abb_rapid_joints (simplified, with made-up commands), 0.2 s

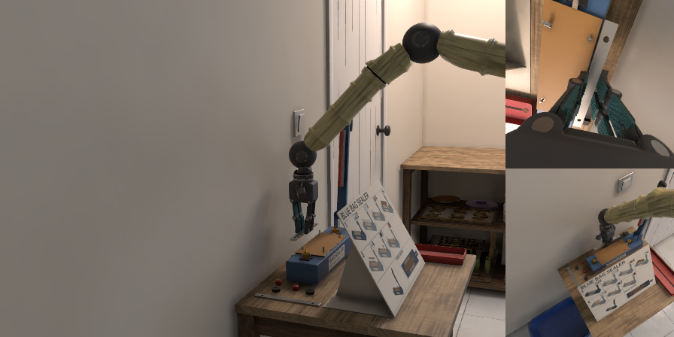R joints 116 40 -4 68 -18 -43 107, 758 -721 125, 0 0 -100, 73 -68 0, 17. Torso joints 757. Base. Camera 1433 1053 691, -27 -94 -19, -96 28 -3
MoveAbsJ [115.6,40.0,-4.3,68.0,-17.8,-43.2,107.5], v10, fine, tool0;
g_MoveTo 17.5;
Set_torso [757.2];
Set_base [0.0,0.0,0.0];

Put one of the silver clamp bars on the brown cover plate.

MoveAbsJ [115.7,40.0,-4.6,68.1,-17.8,-43.1,107.6], v20, fine, tool0;
g_MoveTo 12.2;
